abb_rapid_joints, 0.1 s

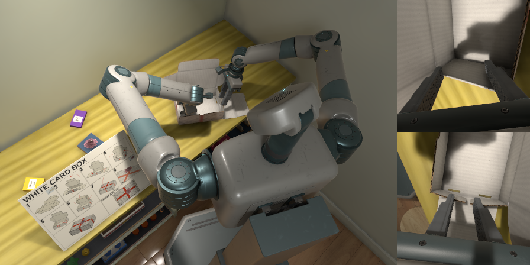R joints 85 30 -118 90 98 -53 -30, 593 -144 73, -10 19 -98, 99 -8 -11, 37. L joints 82 16 -122 102 42 -68 20, 629 58 65, 49 6 -87, -87 -4 -49, 80. Torso joints 850. Base. Camera -229 350 1367, 45 -22 -86, -30 -95 8
T_ROB_R: MoveAbsJ [85.4,30.4,-118.3,89.8,98.2,-53.0,-30.2], vmax, fine, tool0;
T_ROB_R: g_MoveTo 36.6;
T_ROB_L: MoveAbsJ [82.2,15.8,-121.7,101.7,41.8,-67.6,20.4], vmax, fine, tool0;
T_ROB_L: g_MoveTo 80.5;
Set_torso [849.9];
Set_base [0.0,0.0,0.0];

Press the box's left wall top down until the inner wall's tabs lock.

T_ROB_R: MoveAbsJ [83.9,29.4,-118.5,87.4,98.8,-53.1,-31.6], vmax, fine, tool0;
T_ROB_R: g_MoveTo 39.2;
T_ROB_L: MoveAbsJ [81.1,14.5,-122.8,97.8,43.6,-65.7,18.6], vmax, fine, tool0;
T_ROB_L: g_MoveTo 79.8;
Set_torso [848.3];
Set_base [0.0,0.2,0.0];
